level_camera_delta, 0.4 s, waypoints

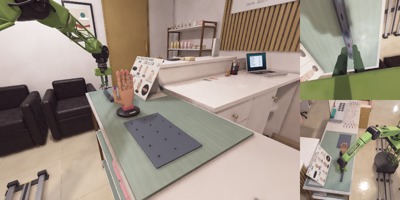R -339 274 974, 0 100 -1, -85 0 -53, 16. Base. Camera 362, -1 37 93, 100 3 0

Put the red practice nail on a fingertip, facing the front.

R498516514501504499500 B500500500
